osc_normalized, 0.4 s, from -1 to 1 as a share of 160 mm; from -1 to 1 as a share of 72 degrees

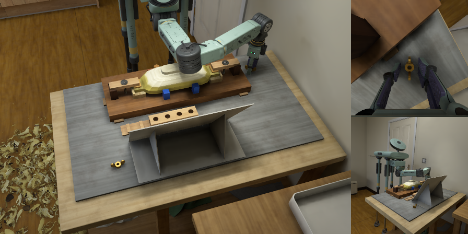R 479 351 32, 0 0 -100, -78 63 0, 42. Base. Camera 1520 -328 1120, -60 18 -78, 28 96 1

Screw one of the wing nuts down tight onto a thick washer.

[0.002, 0.002, -0.001, 0.000, 0.000, 0.000, 0.80, 0.000, 0.000, 0.000]
